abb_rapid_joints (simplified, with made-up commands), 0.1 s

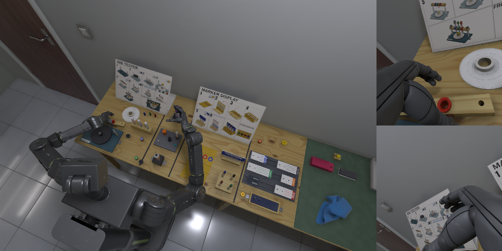R joints 32 26 -15 108 -108 51 -118, 565 -69 339, 2 99 -12, 100 -2 -2, 81, tips 13 -10 103, 18 89 104, 3 90 105, -11 90 102, -24 88 86. L joints 18 69 -38 112 30 -58 86, 498 363 70, 15 -21 -97, -82 -57 0, 73, tips 12 4 105, 20 -82 106, 5 -82 106, -8 -34 52, -18 -32 48. Torso joints 748. Base. Camera 53 -374 1382, 41 16 -90, 37 -93 0
T_ROB_R: MoveAbsJ [31.6,26.0,-14.8,108.2,-108.1,50.6,-118.0], v10, fine, tool0;
T_ROB_R: g_MoveTo 80.6;
T_ROB_R: Set_thumb [12.5,-10.4,103.3];
T_ROB_R: Set_index [17.8,89.0,104.3];
T_ROB_R: Set_middle [3.3,89.6,105.3];
T_ROB_R: Set_ring [-10.6,89.9,102.2];
T_ROB_R: Set_little [-23.6,87.9,85.8];
T_ROB_L: MoveAbsJ [18.2,69.2,-38.1,111.6,29.6,-57.8,86.2], v10, fine, tool0;
T_ROB_L: g_MoveTo 72.7;
T_ROB_L: Set_thumb [12.2,3.6,104.9];
T_ROB_L: Set_index [19.7,-81.7,105.9];
T_ROB_L: Set_middle [5.3,-81.6,105.6];
T_ROB_L: Set_ring [-8.0,-34.1,51.9];
T_ROB_L: Set_little [-17.7,-32.4,48.3];
Set_torso [748.5];
Set_base [0.0,0.0,0.0];

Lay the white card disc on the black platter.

T_ROB_R: MoveAbsJ [31.6,26.0,-14.8,108.1,-108.0,50.5,-118.1], v10, fine, tool0;
T_ROB_L: MoveAbsJ [32.4,51.4,-42.5,98.3,25.1,-71.6,76.7], v800, fine, tool0;
T_ROB_L: g_MoveTo 75.5;
T_ROB_L: Set_thumb [12.1,5.1,104.8];
T_ROB_L: Set_index [19.6,-82.9,105.8];
T_ROB_L: Set_middle [5.4,-83.7,105.4];
T_ROB_L: Set_ring [-8.1,-34.2,53.1];
T_ROB_L: Set_little [-17.4,-32.6,49.0];
